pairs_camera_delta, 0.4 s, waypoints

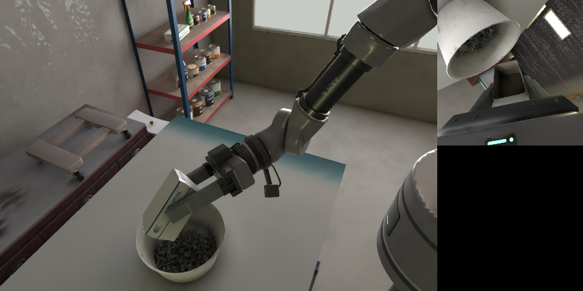R -84 103 524, -86 49 -15, 30 23 -93, 71. Camera 1874, -5 -74 -67

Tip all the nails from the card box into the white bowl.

position x=+8 y=-30 z=-27 rotation rx=-12.7 ry=+10.9 rz=-3.4 grip=-6
